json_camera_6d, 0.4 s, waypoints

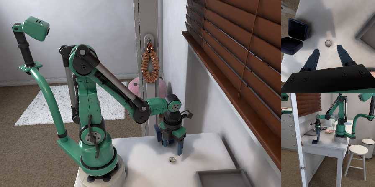R 106 177 696, 9 84 54, 69 34 -64, 46. Camera 579, -6 -85 -52
{"arm": {"position": [0.106, 0.177, 0.696], "rotation": [0.714, -0.430, 0.552, 0.695, 0.338, -0.635], "gripper": 0.046}}

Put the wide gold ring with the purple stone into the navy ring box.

{"arm": {"position": [0.110, 0.220, 0.723], "rotation": [0.739, -0.418, 0.529, 0.668, 0.352, -0.655], "gripper": 0.032}}
